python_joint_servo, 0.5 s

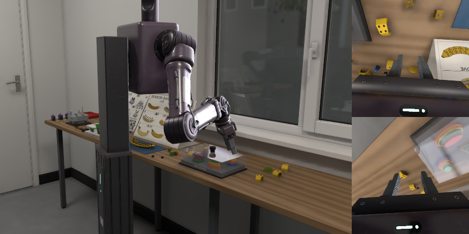R joints -16 29 -29 127 2 -85 52, 364 -153 137, 33 -8 -94, 25 97 1, 47. L joints 61 67 -95 110 -56 -29 141, 394 298 94, 17 5 -98, -26 97 0, 33. Torso joints 826. Base. Camera -483 -1344 556, 43 88 -19, 90 -44 1
right.servo_j([-0.288, 0.501, -0.508, 2.218, 0.034, -1.486, 0.904])
right.gripper.move(0.047)
left.servo_j([1.060, 1.174, -1.662, 1.927, -0.973, -0.510, 2.452])
left.gripper.move(0.033)
torso.move(0.826)
base.move(0.000, 0.000, 0.000)

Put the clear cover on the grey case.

right.servo_j([-0.391, 0.474, -0.368, 2.243, 0.054, -1.461, 0.845])
left.servo_j([1.060, 1.173, -1.662, 1.926, -0.974, -0.510, 2.453])
